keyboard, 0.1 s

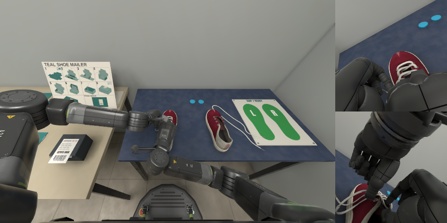R -3 501 324, 16 79 60, 15 -62 77, 4, tips 15 33 124, 16 60 126, 7 43 75, -10 40 66, -21 39 59. L -42 517 358, 26 96 4, -7 6 -100, 0, tips 18 -38 107, 20 -51 108, 7 -44 68, -10 -42 60, -22 -41 55. Base. Head 0 46. Camera 603, 0 75 66, 100 0 0

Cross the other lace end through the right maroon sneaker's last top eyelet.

R> x1 L> d2 f1 e2 l1
